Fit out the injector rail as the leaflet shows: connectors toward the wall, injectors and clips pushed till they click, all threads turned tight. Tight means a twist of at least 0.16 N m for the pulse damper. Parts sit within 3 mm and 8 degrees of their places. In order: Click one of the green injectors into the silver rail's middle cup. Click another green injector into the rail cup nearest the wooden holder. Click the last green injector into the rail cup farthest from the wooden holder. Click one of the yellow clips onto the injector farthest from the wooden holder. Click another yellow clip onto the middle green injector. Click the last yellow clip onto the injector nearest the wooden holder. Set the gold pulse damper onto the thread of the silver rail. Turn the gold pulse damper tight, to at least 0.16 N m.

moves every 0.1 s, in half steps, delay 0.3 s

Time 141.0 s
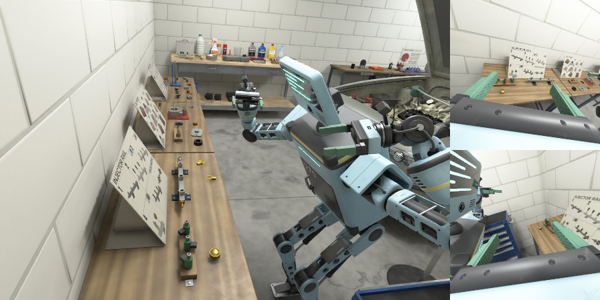C526 R531588545497509400400501504110e552652628 L571570424406530519518493598110e659606371

hold
B501498500
B505493498
B509487496
B514481495
B517475494
B520470492
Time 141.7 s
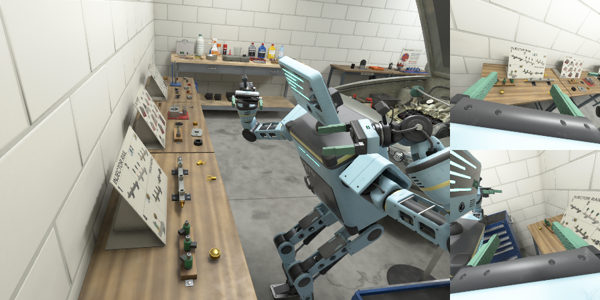C526 R530587546496509400400501504110e552652629 L570570425406529519518493598110e658606372

B523467491
B524465491
B524465491
B524466491
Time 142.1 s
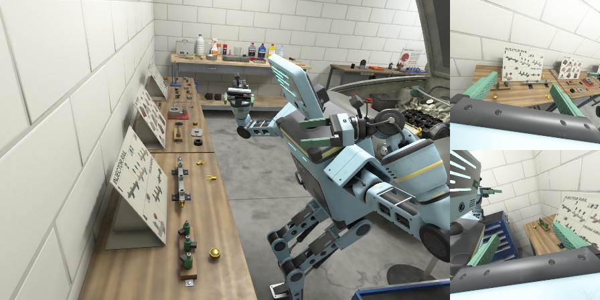C526 R520588558494509401400501506110e544652639 L557570436407530521520493598110e646606380

B522468492
B520471493
B517476494
B513482495
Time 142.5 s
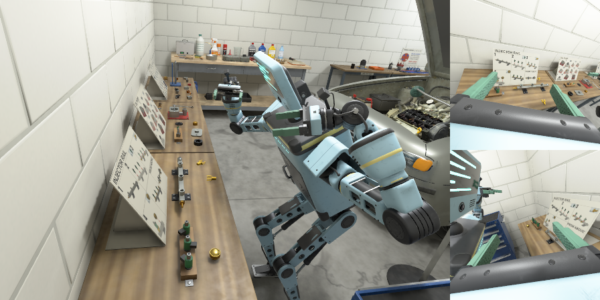C526 R507588573491509401400501509110e534652654 L541570451408530524523493597110e628606391

B509487496
hold
hold
hold
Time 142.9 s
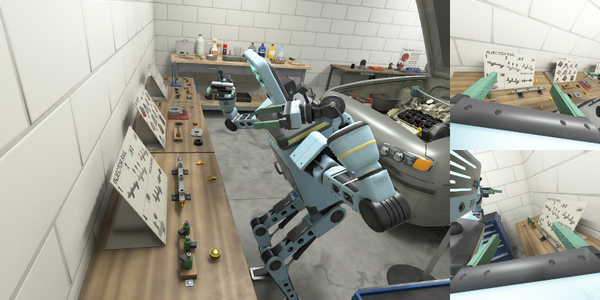C526 R499588583490509401401501510110e527652664 L531570460408530525524493597110e616606400

hold
hold
hold
hold
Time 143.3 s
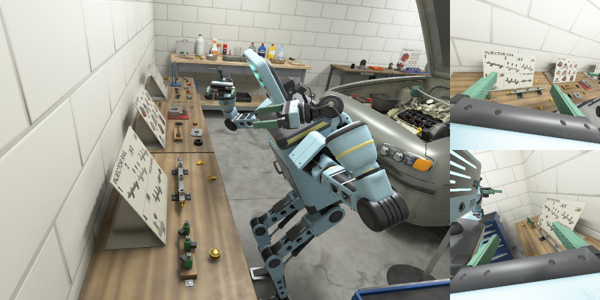C526 R499588583490509401401501510110e526652666 L531570460408530526525493597110e614606401

hold
R500498500 L500498500
R501486502e509480511 L503486501e503488501
R503470501e519458518 L503470501e504472500
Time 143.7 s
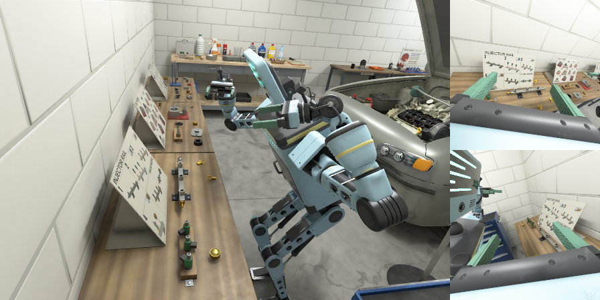C526 R499588584490509401401501511110e526652666 L530570461408530526525493597110e614606401

R504454500499500503500e519442520 L504454500501500502500e510456502
R502446499e514434518 L503446501e518444506
R500450500e512438512 L502448499e518446506
R503454501e512446508 L500456500498500501500e512450503
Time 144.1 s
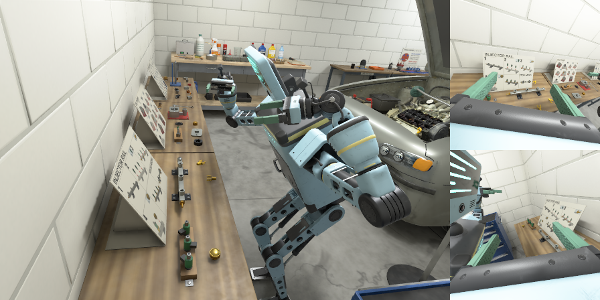C526 R499583584490509401401501511110e527647668 L531565461408529526525493597110e615603402

R500460500e514450507 L500460500e509456501
R497458499e515448509 L498460501500500500500e510452502
R497468499e518454507 L497466499e506458499
R496486500501500497500e522470506 L495486498501500497500e498476496
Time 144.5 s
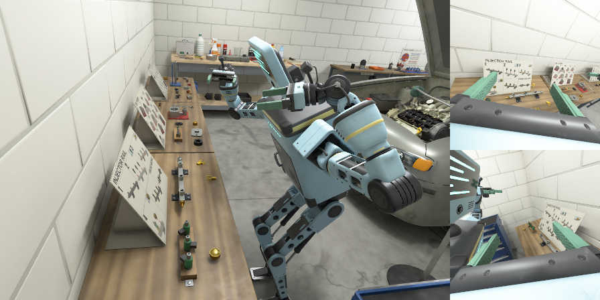C526 R500572584490508401401500510110e530634671 L531554461408529526525494597110e618591403

R496500500e512486503 L495500498
Re504498505 L496504500
hold
hold
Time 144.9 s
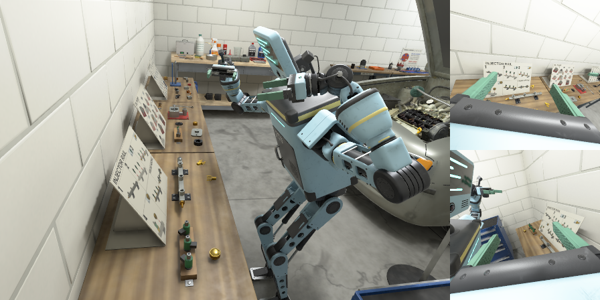C526 R499566584490509401401501510110e534625672 L531549461408529526525493597110e620583403

hold
hold
L498498496
L495494493501498502500
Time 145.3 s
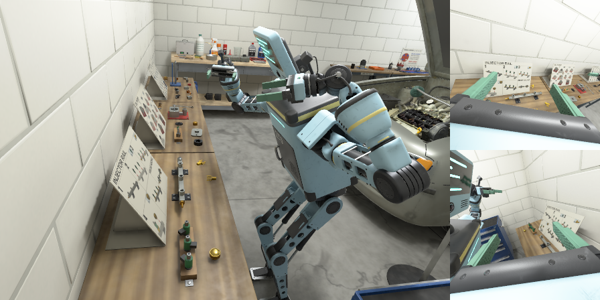C526 R499567584490509401401501510110e535624673 L530549461408530526525493597110e620583403

L492490491502494506500
L487488486501492508500
L483484481501492508500
L479480476502492510500
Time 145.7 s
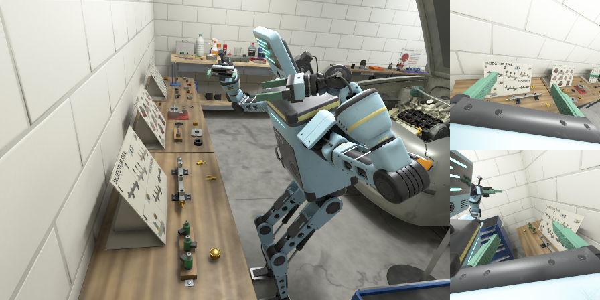C526 R499567584490509401401501510110e535624673 L529548460407529525524493597110e620583403

L477476473504490514500
L478474468504488516500
L476470464503488518500
L475468463503486518500e504498500
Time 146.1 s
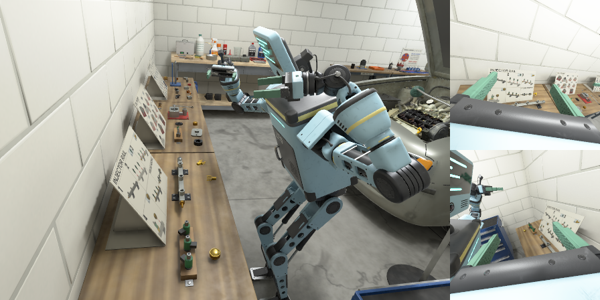C526 R499567584490509401401501510110e534624673 L526545455404521520518493598110e620583403

L474466459502486521500e508494503
L475464456500486522500
L476464454500484522500
L478462453499484524500e502500499
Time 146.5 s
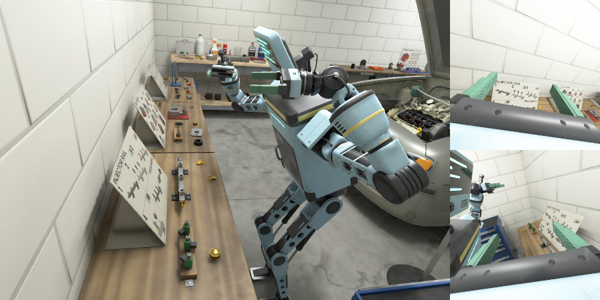C526 R499567584490509401401501510110e535624673 L520538448401508510510492599110e619583403

L480462454496486526500e502502499
L484462452494486527500e500502500
L485464454491488525500e500502500
L486466458489488524500e502502499
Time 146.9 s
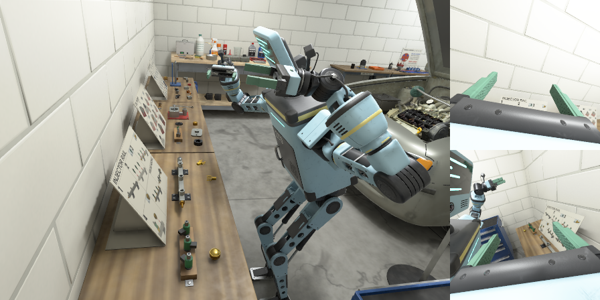C526 R499567584490509401401501510110e535624673 L515530438400491500500494600110e620582403

L488470462487490525500e500502500
R500500500 L490474465484490524500e500502500
L489480470481492521500e500502500
L489486474477494518500e500502500
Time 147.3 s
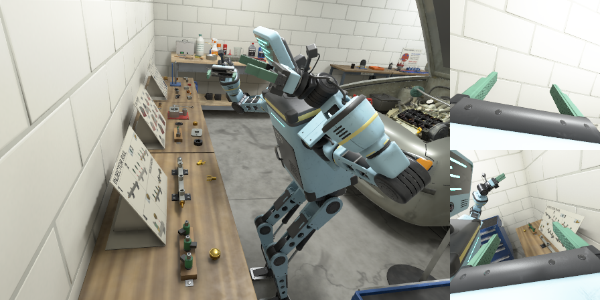C526 R499567584490509401401501510110e535624673 L512522428404472492492500600110e620583403

L489492479476494515500e500502500
L487500484472496512500e500502500
L484510487472498510500e502504499
L483516490472500505500e499506498
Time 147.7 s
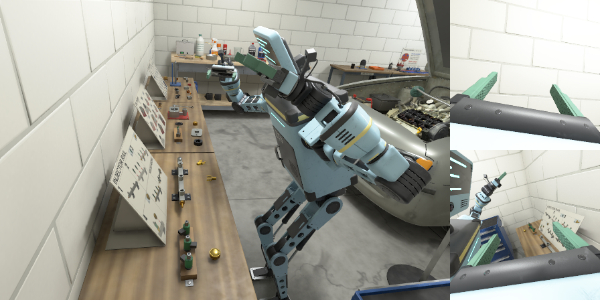C526 R499567584490509401401501510110e535624673 L510519422410457493486514598110e621583403

L476526489475508502500e491518495
L469536487478518500500e479530492
L459552485482524494500
L452568485484526487500
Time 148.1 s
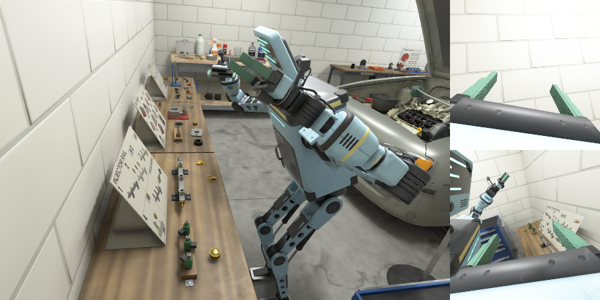C526 R499567584490509401401501510110e535624673 L506521419412452502485533593110e621583403

L450584489485524480500
L449598491486522471500e460538493
Re500500500 L447612492485520465500e459536496
L446624490485518461500
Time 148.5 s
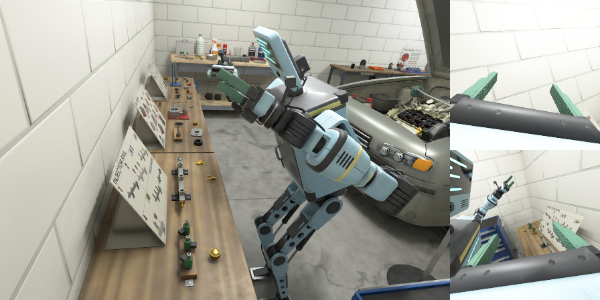C526 R499567584490509401401501510110e535624673 L497533416412459524503545589110e615591401

L448640490486518456500
L453646487488514451500
L464644487488510451500
L472640486490508450500
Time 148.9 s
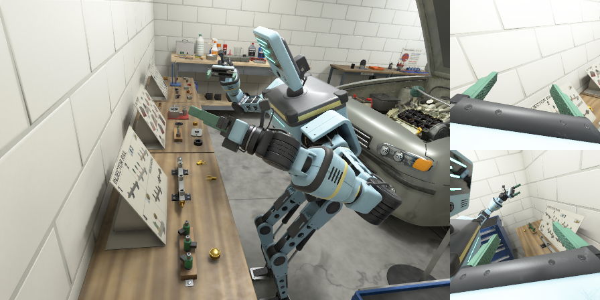C526 R499567584490509401401501510110e535624673 L486558414410486540529549582110e606598400

L478638485489506448500
L487632484489502448500
L497624482491500449500
L504616479491498449500
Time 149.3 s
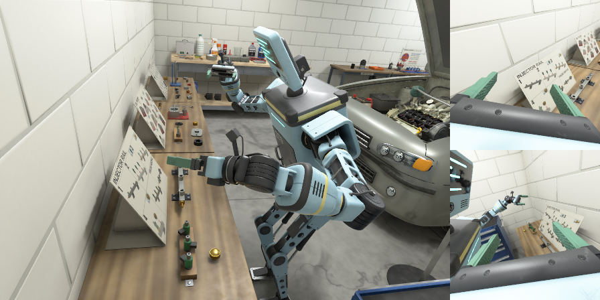C526 R499567584490509401401501510110e535624673 L478589411414522547551541576110e597604400

L508606479490498452500
L511594480490496456500
L516584480492494460500
L518570481491494465500
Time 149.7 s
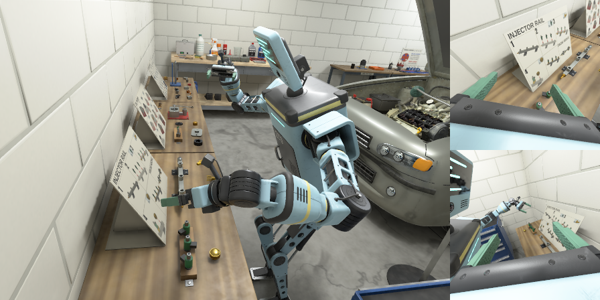C526 R499567584490509401401501510110e535624673 L478615407429555544564524573110e589606401

L519558483490494467500
L518550486492496471500
L516540487494496476500e481510506
L512532488496496480500
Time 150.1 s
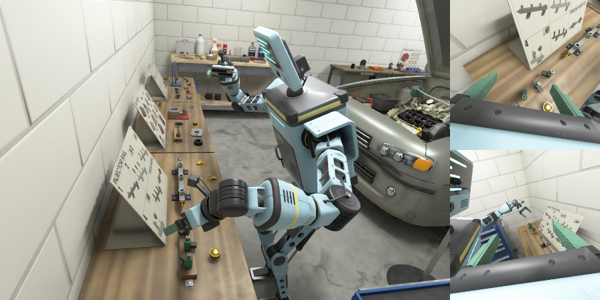C526 R499567584490509401401501510110e535624673 L481632403446575538566509575110e584608402

L509524492496496484500
L507514495496498491500
L506508498
L502502499499500498500
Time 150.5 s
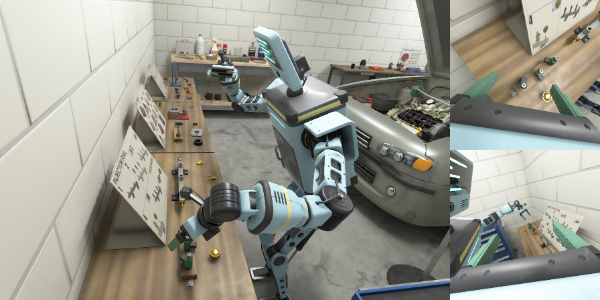C526 R499567584490509401401501510110e534624673 L484640400459585533564501577110e580609403

hold
hold
hold
L502518499500498500460
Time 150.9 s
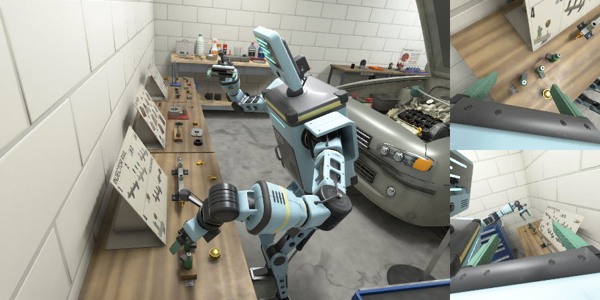C526 R499567584490509401401501510110e534624673 L485642399461587532564500577110e579609403

L502538499500498500460
L502548499500500500460
L499544498501500502460
L499526498501500502465
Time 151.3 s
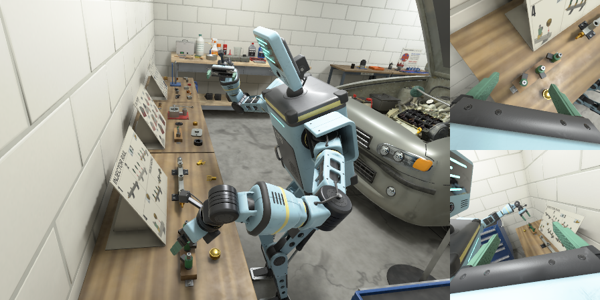C526 R499567584490509401401501510110e535624673 L485644399461587531563500578096e579610403

L500508500
hold
hold
hold
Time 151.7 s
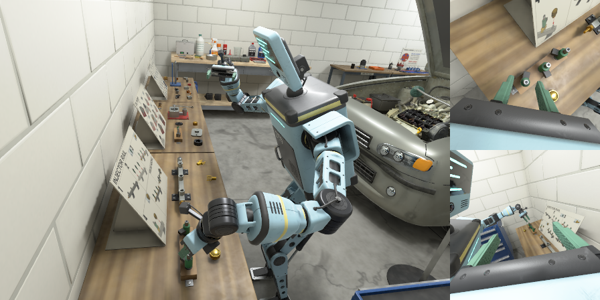C526 R499567584490509401401501510110e534624673 L485652399461586532563500577039e580612404

hold
L498518510499504498500
L495538519499506498500
L496546515
L498540505
L500540500
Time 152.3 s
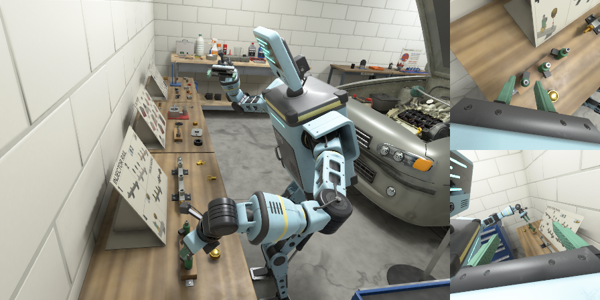C526 R499567584490509401401501510110e534624673 L485653400461586532564500577039e580613404

L500540500
L500536500
L500526500
L500516500
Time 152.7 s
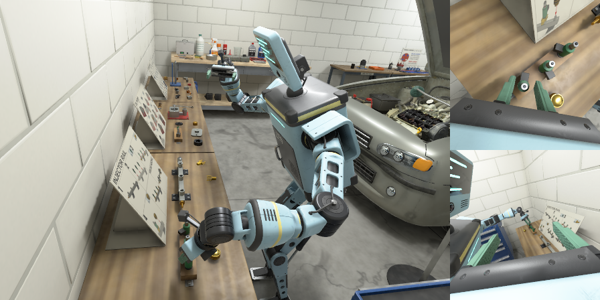C526 R499567584490509401401501510110e535624673 L485662402462587533565500576039e580616405

L500510500
hold
hold
L500500500500500500461
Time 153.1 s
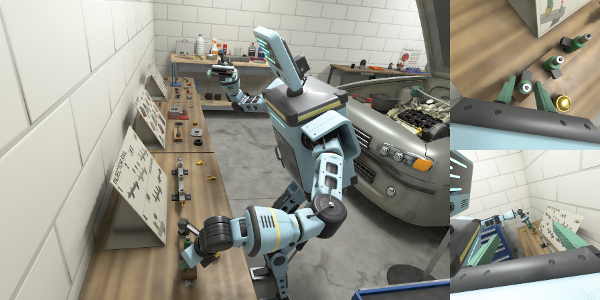C526 R499567584490509401401501510110e534624673 L484668402462587533565500576039e579618405

hold
hold
hold
hold
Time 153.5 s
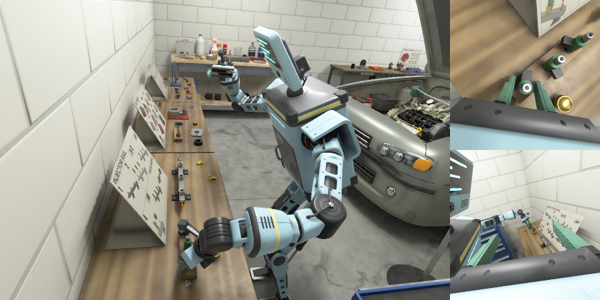C526 R499567584490509401401501510110e534624673 L484669402462587533565500576031e579618405

hold
L500468500500498500500
L500436504500496500500
L493418529499488498500
L486424560498480496500
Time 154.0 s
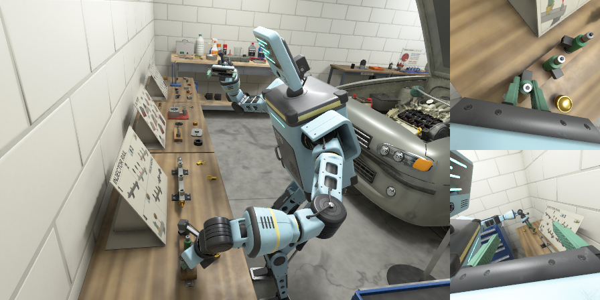C526 R499567584490509401401501510110e535624673 L484668402462587533565500576023e579618405

L481438582498474494500
L479458594498474496500
L477472603499474498500
L477482605499474498500
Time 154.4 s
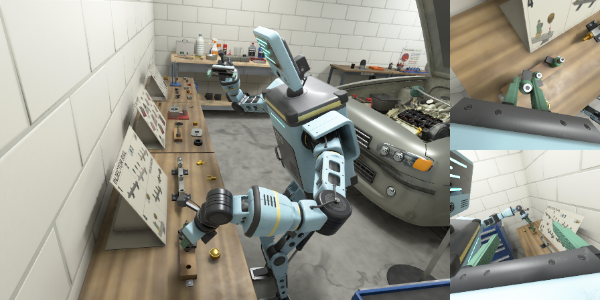C526 R499567584490509401401501510110e535624673 L483652410460588527556500583023e580614404

L476486608499476498500
L476490606499476498500
L476490606500474500500
L476492608500474500500e434504535
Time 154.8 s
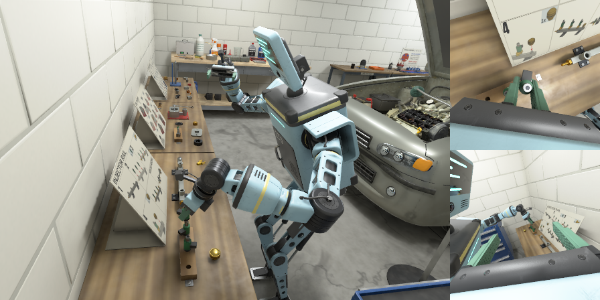C526 R499567584490509401401501510110e534624673 L478646432458589518539500592023e576613405

L476490608500474500500
L476490608501474502500
L478492607501474502500
L478490607501474502500
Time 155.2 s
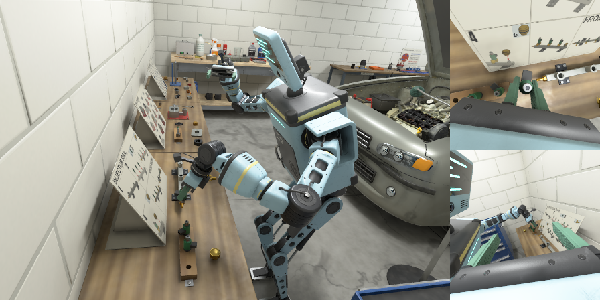C526 R499567584490509401401501510110e534624673 L472644455455589510522500598023e563615411

L476490608501474502500
L476492608500474504500
L478494607500474504500
L478498603500476504500
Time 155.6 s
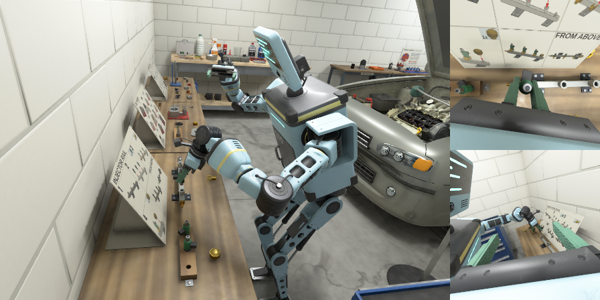C526 R499567584490509401401501510110e534624673 L467642478453588501503500600023e546617423

L482518581500482504500
L489534555502488504500
L496528526
hold
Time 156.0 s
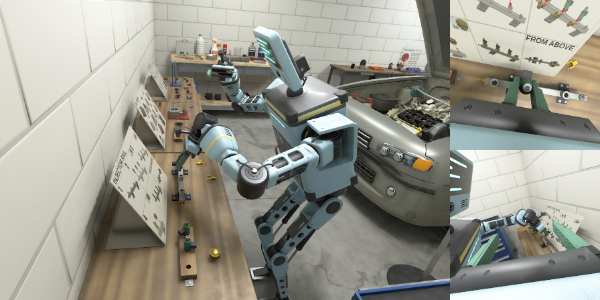C526 R499567584490509401401501510110e534624673 L462642501451587492484500599023e531617442

hold
hold
L507514501499504498500
L514526503500506496500
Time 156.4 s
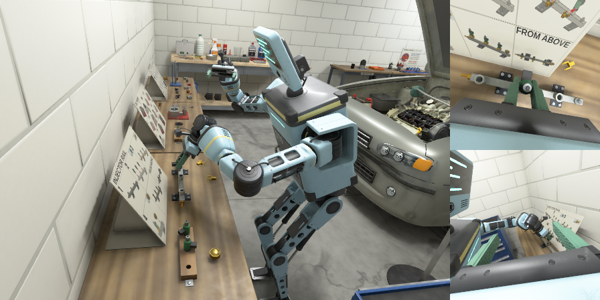C526 R499567584490509401401501510110e534624673 L461646506451587491481499598023e529619449

L514526503501504497500
L505518502
L500514500
L500510500
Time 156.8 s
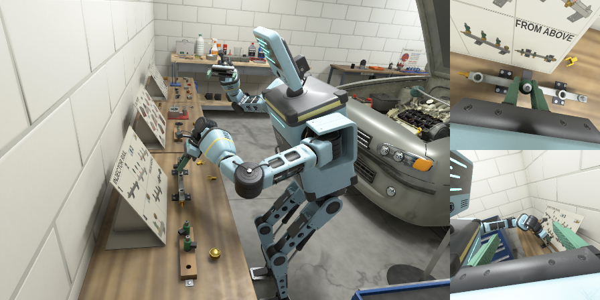C526 R499567584490509401401501510110e535624673 L463650506452587492483500599023e530621448

L500510500
L500508500
hold
L500502500
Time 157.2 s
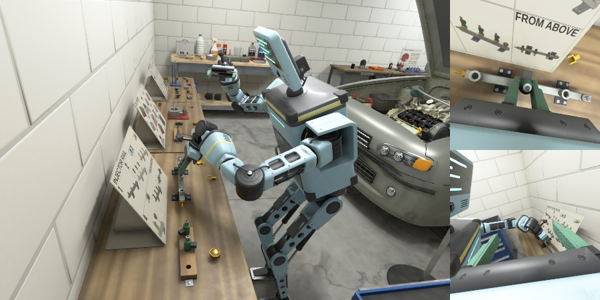C526 R499567584490509401401501510110e535624673 L463653506452587493483499599023e530623447

hold
hold
L500504500
L500510500
L500518500
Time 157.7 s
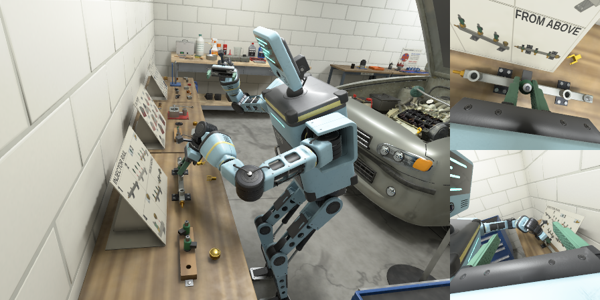C526 R499567584490509401401501510110e535624673 L463654506452587493483499599023e531623447

L500522500
L500522500
L500528500
L500530500
